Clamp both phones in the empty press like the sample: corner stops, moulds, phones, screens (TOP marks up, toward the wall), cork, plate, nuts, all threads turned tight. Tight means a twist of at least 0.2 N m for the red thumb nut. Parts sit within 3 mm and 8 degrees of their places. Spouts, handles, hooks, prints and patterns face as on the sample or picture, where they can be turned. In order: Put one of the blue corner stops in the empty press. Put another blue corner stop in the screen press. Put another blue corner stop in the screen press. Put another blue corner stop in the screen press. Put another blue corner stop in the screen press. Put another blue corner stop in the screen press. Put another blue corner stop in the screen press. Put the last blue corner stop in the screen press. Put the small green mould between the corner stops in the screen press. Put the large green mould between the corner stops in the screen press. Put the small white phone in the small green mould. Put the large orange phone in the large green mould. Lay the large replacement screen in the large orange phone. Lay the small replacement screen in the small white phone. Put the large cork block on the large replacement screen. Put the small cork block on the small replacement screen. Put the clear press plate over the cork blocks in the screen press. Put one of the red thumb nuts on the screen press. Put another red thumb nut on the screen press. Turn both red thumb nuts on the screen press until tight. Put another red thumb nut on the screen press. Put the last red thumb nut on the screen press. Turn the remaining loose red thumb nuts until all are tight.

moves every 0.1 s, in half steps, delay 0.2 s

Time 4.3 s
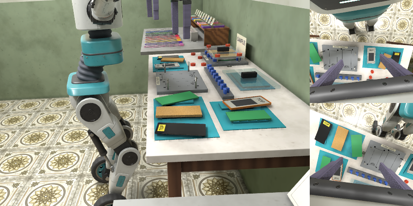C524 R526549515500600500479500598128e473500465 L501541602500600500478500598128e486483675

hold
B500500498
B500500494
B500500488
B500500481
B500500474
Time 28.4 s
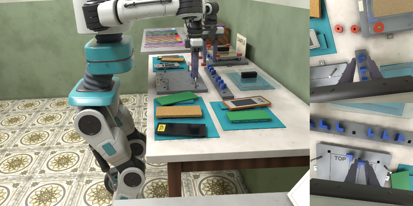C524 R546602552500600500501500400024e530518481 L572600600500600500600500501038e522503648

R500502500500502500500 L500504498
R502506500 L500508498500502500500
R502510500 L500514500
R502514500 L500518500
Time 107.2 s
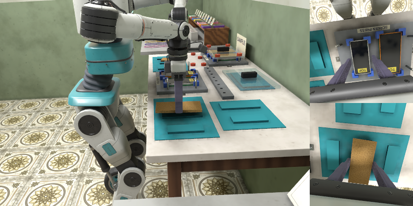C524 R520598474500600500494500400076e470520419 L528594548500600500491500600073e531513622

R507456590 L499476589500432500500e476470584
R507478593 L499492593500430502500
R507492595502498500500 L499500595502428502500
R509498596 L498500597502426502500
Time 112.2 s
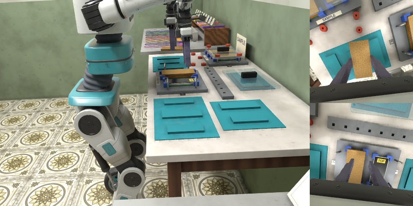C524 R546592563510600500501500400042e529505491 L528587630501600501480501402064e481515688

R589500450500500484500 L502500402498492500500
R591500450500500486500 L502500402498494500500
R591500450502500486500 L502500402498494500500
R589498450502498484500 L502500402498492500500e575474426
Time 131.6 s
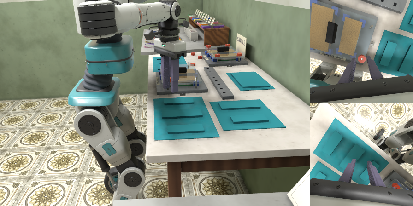C524 R513589480500600500448500585041e469519419 L514589529500600500542500409039e527500600

R500496581500466500500e588452537 L528490570500488500500
R499498589500462500500 L533498580500486500500
R499500593500462500500 L534500585502486500500
R499500593502462500500 L534500587502486500500
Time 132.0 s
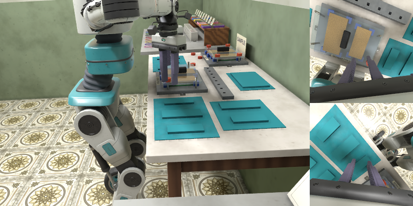C524 R513588498500600499426501568041e487510426 L520586546500600499550499414039e528498616

R499500593502462500500 L534500585500488500500
R499500591502462500500 L534502585500488500500
R500506585502464500500e571486583 L534500585502486500500
R499514574502468500500e557490575 L534500585502486500500
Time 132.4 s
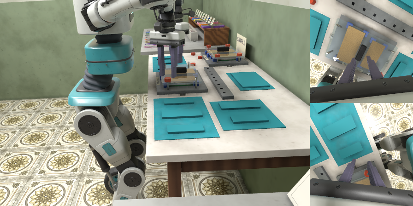C524 R513588516500600499412500547041e508505443 L527586562500600499557499418039e525498635

R500518550502478500500 L534500585502486500500
R501518528502488500500 L532500586502486500500
R501512510 L532500584502488500500
L534500585500488500500
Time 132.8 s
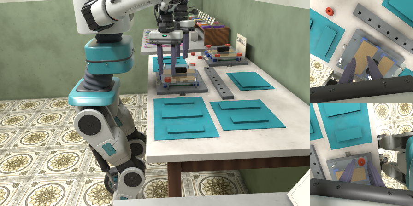C524 R513591528500600500405500531041e517504455 L535586583500600500567500426039e519500652

L536500585500486500500
L534502585502486500500e460508552
L534510585502486500500e462510544
L534520585502486500500e465518542
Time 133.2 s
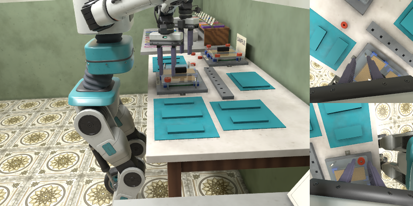C524 R513592528500600500405500531041e517505455 L543586602500600499574500433039e510503666

L534542585502486500500e471526537
L534560585502488498500
L533566580500488498500
L529562574500488498500
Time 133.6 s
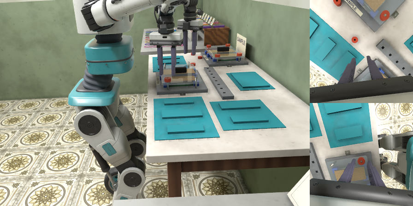C524 R513591528500600500405500531041e517505455 L550594618500600500580500439039e504508674

L522546553500492500500
L512528532502494500500
L506514515
hold
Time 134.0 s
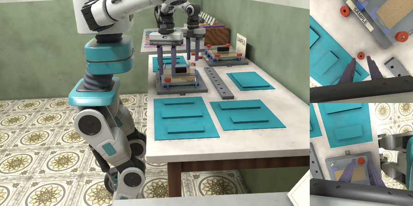C524 R513592528500600500405500531041e517505455 L555605630499600500584501445039e501514677

hold
hold
hold
L500504496498500498500
L500512496
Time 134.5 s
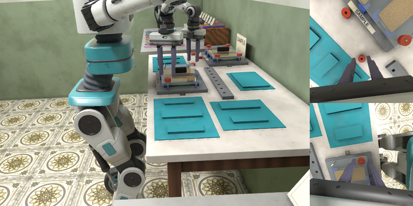C524 R513592528500600500405500531041e517505455 L555605630500600500584500445039e501514677

L500518498
L500522498
L500520500
L500516500
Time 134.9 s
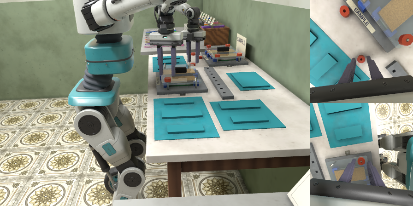C524 R513592528500600500405500531041e517505455 L555610630500600500584500445039e502516677

hold
hold
L500500500
hold
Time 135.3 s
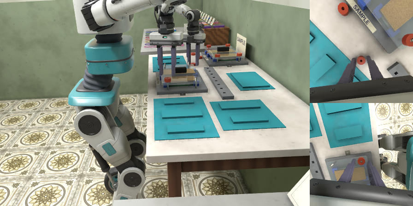C524 R513592528500600500405500531041e517505455 L555611630501600500584499445039e502516677

L500500500500500500486
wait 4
L500500500500500500494
L500498500
L500490500
L500478498
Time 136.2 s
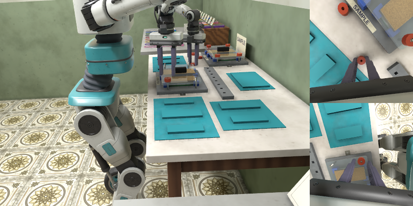C524 R513592528500600500405500531041e517505455 L555611630500600500584499445028e502516677

L497458492500498500500
L494438481500494500500e494470499
L488428462500486500500
L485428444500480500500
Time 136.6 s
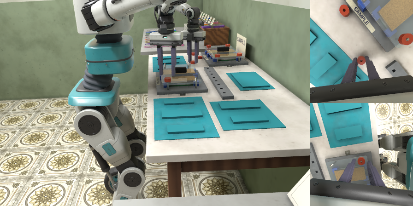C524 R513592528500600500405500531041e517505455 L555604629501600500584499446028e501513677

L480440429500476502500
L477458423500472502500
L478478419500470502500
L478492419500470500500e538476456
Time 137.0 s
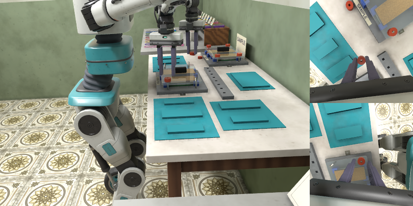C524 R513592528500600500405500531041e517505455 L550589614501600500593499463028e505506672

L477500421500472500500e536478456
L479502427498474500500e534486454
L483508442498480502500
L489516458498486502500
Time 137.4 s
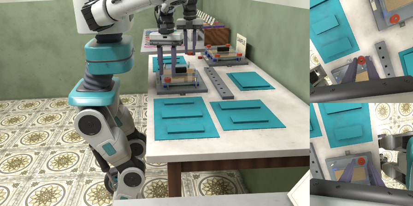C524 R513592528500600500405500531041e517505455 L545588597501600501599499484028e513502662

L494520479500492500500
L499518494500496500500
L500512498
L500504500
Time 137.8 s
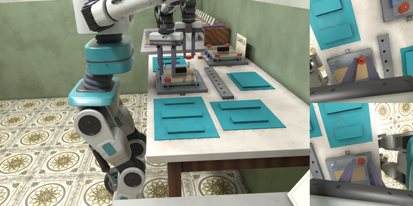C524 R513592528500600500405500531041e517505455 L543592591500600500600500491028e517503657

hold
hold
R500504500 L500502500
R500508500 L500506500
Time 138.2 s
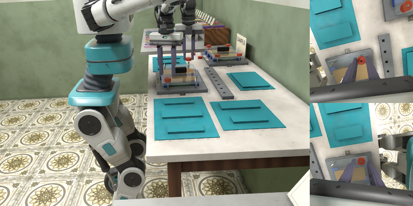C524 R513592528500600500405500531041e517505455 L543593591500600500600500491028e517503657

R500512500 L500510500
R500516502 L500512500
R500518500 L500514500
R500516500 L500514498
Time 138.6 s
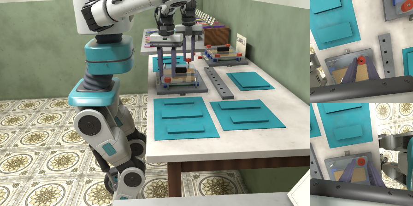C524 R513594528500600500405500531041e518506456 L543594591500600500600500491028e517504657

R500514500 L500510498
R500510500 L500506500
L500504500
R500500500
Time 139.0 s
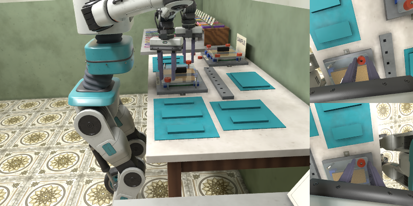C524 R513597528500600500405500531041e519508456 L543597591500600500600500491028e518505657

hold
hold
R500500500500500500484
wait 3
R500500500500500500495
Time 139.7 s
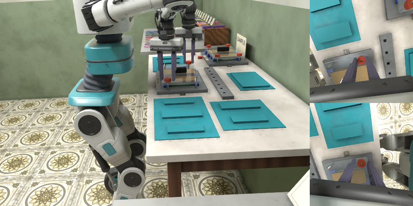C524 R513597528500600500405500531030e519508456 L543597591500600500600500491028e518505657

hold
R500500500500524500500 L500500500500524500500
R500500500500568500500e500494502 L500500500500570500500
R500502500500600500500 L500502500500600500500
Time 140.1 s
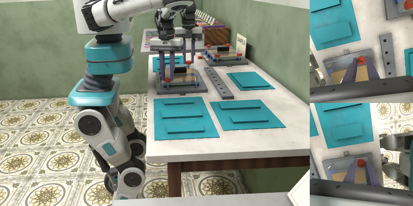C524 R513597528500600500407500537027e519508456 L543597591500600500599500484028e518505657

R500502500500610500500 L500502500500608500500e500506504
R500502500500610500500 L500502500500610500500
R500502500500610500500e501498506 L500500500500610500500
R500502500500610500500 L500500500500610500500
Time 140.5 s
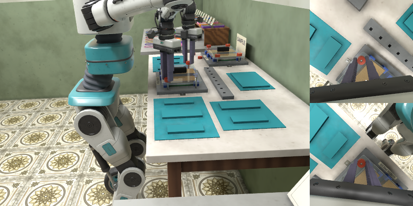C524 R513597528500600500470500596027e519508456 L543597591500600500550500413028e518507658

R500502500500610500500 L500500500500610500500
R500502500500610500500e502496504 L500500500500610500500e498504500
R500502500500612500500 L500500500500612500500
R500502500500612500500 L500500500500612500500
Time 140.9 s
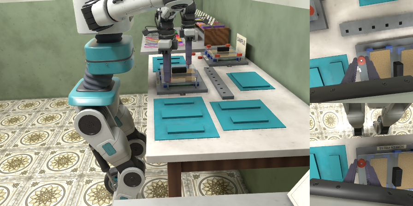C524 R513597528500600500551500586027e519507457 L543597591500600500470500405028e518509658

R500502500500610500500e501498506 L500500500500610500500
R500502500500610500500 L500500500500610500500
R500502500500610500500 L500500500500610500500
R500502500500610500500e502496504 L500500498502610500500e500502496
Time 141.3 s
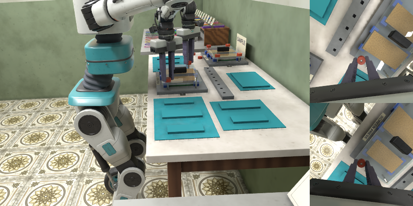C524 R513597528500600500598500521027e519506457 L543597591500600500409500458028e518510659

R500504500500612500500 L500500498502612500500
R500504500500612500500 L500500500500612500500
R500504500500610500500e502496504 L500500500500610500500e500502500
R500504500500610500500 L500500500500610500500
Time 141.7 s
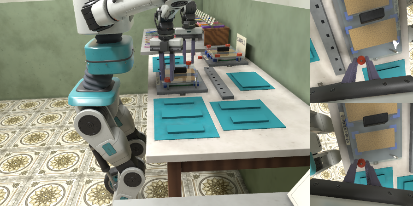C524 R513597528500600500581500441027e519506457 L544597591500600500408500539028e518512659

R500504500500612500500 L500500500500610500500
R500504500500612500500e500496500 L500500500500610500500
R500504500500610500500 L500502500500612500500
R500504500500610500500 L500502500500612500500e500500500
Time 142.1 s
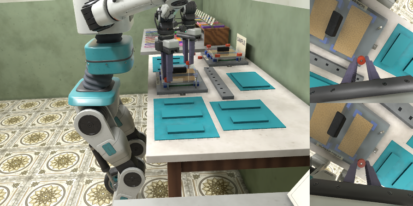C524 R513597528500600500521500402027e519505458 L544597591500600500457500590028e518513659

R500504500500610500500 L500502500500610500500
R500504500500610500500 L500502500500610500500
R500504500500612500500e500496502 L500502500500610500500
R500504500500586500500 L500502500500586500500
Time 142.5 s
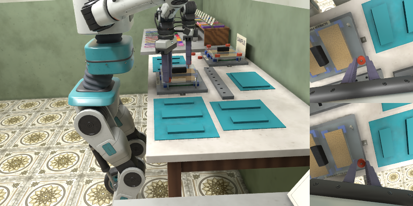C524 R513597528500600500442500418027e519505458 L544598591500600500538500592028e518514660

R500504500500542500500 L500500500500542500500
hold
hold
R500504500500498500512 L500500500500500500511
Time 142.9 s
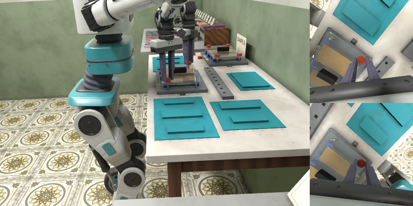C524 R513597528500600500415500447027e519504458 L544598591500600500571500571028e518514660

hold
hold
hold
hold
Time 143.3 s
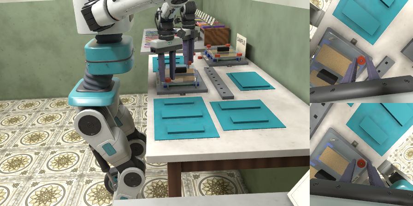C524 R513598528500600500415500447039e519504458 L544598591500600500571500570034e518514660

hold
R500498500500492500500 L500502500500492500500
R500498500500454500500 L500502500500454500500e500490498
R500500500500414500500 L500500500500414500500
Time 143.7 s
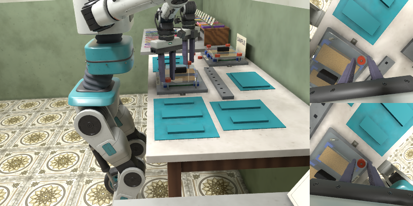C524 R513598528500600500417500445039e519504458 L543598591500600500569500572039e518514660

R500500500500394500500 L500498500500394500500
R502500500500390500500e500502498 L500500500500390500500
R500500500500390500500 L500500500500388500500
R500500500500390500500 L500500500500388500500
